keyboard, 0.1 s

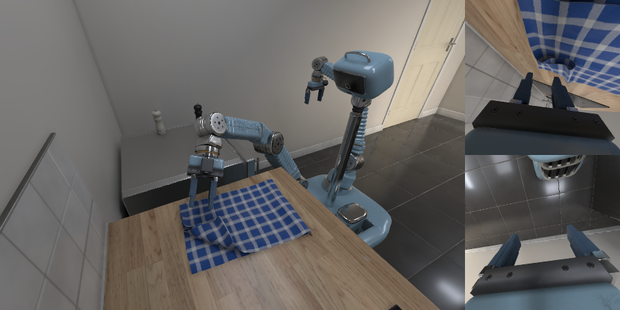R 504 473 1327, 0 100 0, -91 0 -41, 94. L -98 411 394, -11 65 -75, 96 26 9, 39. Camera 1405, -2 55 83, 100 4 0

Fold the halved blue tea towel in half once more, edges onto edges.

L> d7 r1 w2 i1 l2
